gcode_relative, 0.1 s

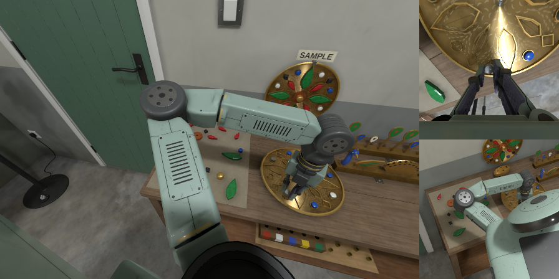R 568 -100 829, 0 0 -100, -24 -97 0, 16. Base. Camera 231 33 1306, 65 29 -70, 41 -91 0

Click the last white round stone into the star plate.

G91 G1 X-0.1 Y-0.5 Z-0.4 A0.0 B0.0 C0.0 S7.8
